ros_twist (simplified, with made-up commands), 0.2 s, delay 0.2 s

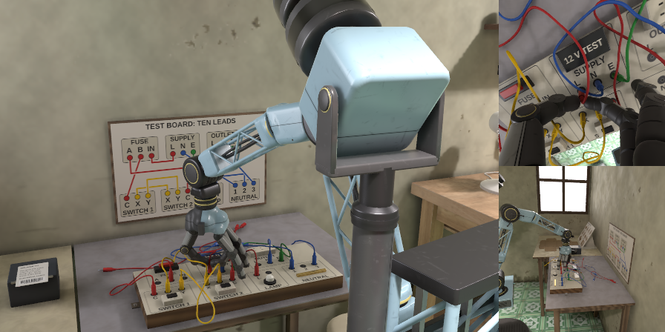R 627 92 889, 2 -4 -100, -66 -75 2, 4, tips 0 -15 159, 30 95 176, 0 13 161, -30 95 176. Camera -469 645 1519, 82 -51 -27, -53 -85 0

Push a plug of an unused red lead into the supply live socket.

twist: {linear: {x: -0.004, y: 0.002, z: -0.002}, angular: {x: 0.00, y: 0.00, z: 0.00}}
gripper: {position: 0.000}
thumb: {thumb_x: 0.000, thumb_y: 0.000, thumb_z: 0.000}
index: {index_x: 0.000, index_y: 0.000, index_z: 0.000}
middle: {middle_x: 0.000, middle_y: 0.000, middle_z: 0.000}
ring: {ring_x: 0.000, ring_y: 0.000, ring_z: 0.000}
